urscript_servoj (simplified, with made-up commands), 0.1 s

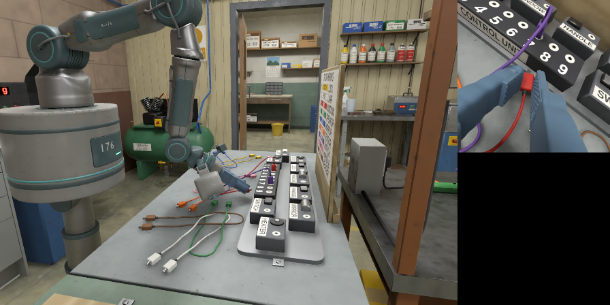R joints 2 72 118 158 64 -8, 593 65 903, 75 31 -58, 41 -91 4, 15. Torso joints 411. Base. Camera 735 -749 1237, -22 94 -25, 97 22 -2
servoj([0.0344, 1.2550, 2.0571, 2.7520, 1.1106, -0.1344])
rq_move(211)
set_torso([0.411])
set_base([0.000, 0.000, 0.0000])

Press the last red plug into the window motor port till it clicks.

servoj([0.0589, 1.1523, 2.1006, 2.6480, 1.0486, -0.3206])
rq_move(255)
set_base([0.000, 0.000, 0.0002])
